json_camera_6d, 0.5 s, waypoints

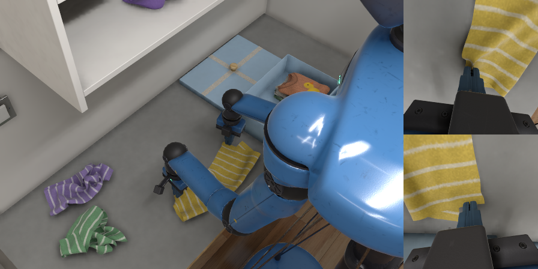R 103 22 1626, -1 61 79, -89 -37 28, 1. L -80 197 1484, -1 61 79, 67 59 -45, 3. Base. Camera 1333, 1 -61 -79
{"right": {"position": [0.103, 0.022, 1.626], "rotation": [-0.461, 0.700, -0.545, -0.887, -0.368, 0.278], "gripper": 0.001}, "left": {"position": [-0.080, 0.197, 1.484], "rotation": [0.746, -0.522, 0.413, 0.666, 0.592, -0.454], "gripper": 0.003}, "base": [0.000, 0.000, 0.000]}

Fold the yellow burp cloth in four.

{"right": {"position": [0.112, 0.015, 1.616], "rotation": [-0.501, 0.682, -0.533, -0.866, -0.402, 0.299], "gripper": 0.006}, "left": {"position": [-0.078, 0.195, 1.469], "rotation": [0.730, -0.535, 0.426, 0.684, 0.582, -0.441], "gripper": 0.005}, "base": [0.000, 0.000, 0.000]}
